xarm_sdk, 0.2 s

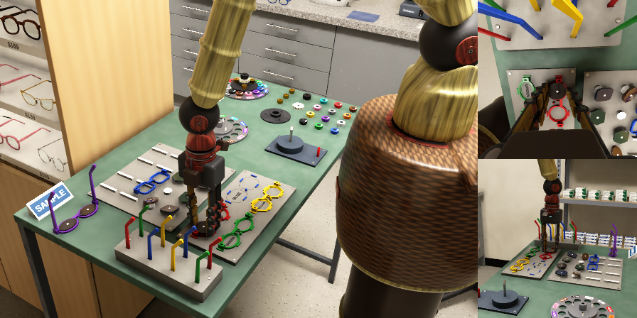R 511 101 26, -2 1 -100, 91 -42 -3, 40. Base. Camera 378 920 754, 6 -83 -55, -100 -9 3
arm.set_servo_cartesian([510.9, 100.5, 26.4, -178.4, 0.0, 65.5])
arm.set_gripper_position(258)
base.move(0.0, 0.0, 0.0)

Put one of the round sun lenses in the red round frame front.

arm.set_servo_cartesian([510.3, 101.4, 26.9, -179.5, 0.1, 65.5])
arm.set_gripper_position(355)
